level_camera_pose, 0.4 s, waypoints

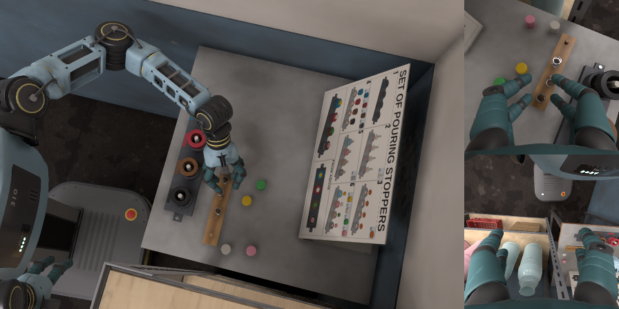R -351 947 -40, 0 100 0, 16 0 99, 112, tips 19 -66 131, 19 66 131, -19 66 131, -19 -66 131. L -25 1228 234, 11 82 -56, -98 0 -19, 28, tips 19 22 131, 19 -22 131, -19 -22 131, -19 22 131. Base. Camera 1295, -1 97 24, 100 1 0
R412737240500600500516500599112t500500500i500500500m500500500r500500500 L494807309511582444402500481028t500500500i500500500m500500500r500500500 B500500500

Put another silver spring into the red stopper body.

L494813309511582444402500480028m500501500
